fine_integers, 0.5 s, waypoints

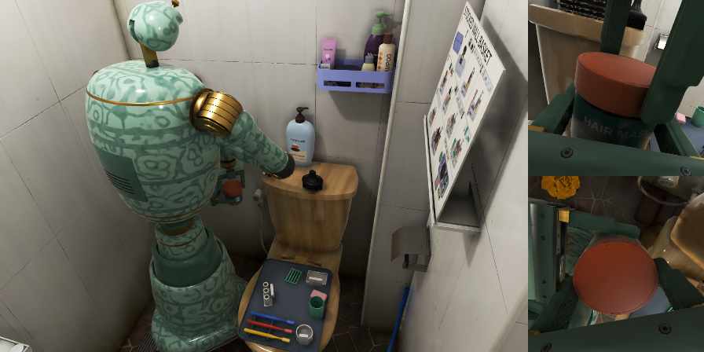R 283 -38 273, 2 0 -100, 78 -62 1, 82. L 287 -42 238, 46 -89 -1, -89 -46 -1, 76. Base. Camera -608 -885 1228, 64 49 -60, 56 -83 -7
28329,-3787,27334,28249,13581,264,8203,28728,-4182,23767,15532,-9571,15548,7599,0,0,0

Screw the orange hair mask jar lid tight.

28306,-3822,27163,31357,-2201,415,7217,28706,-4188,23861,15491,-9510,15591,6590,-3,0,1
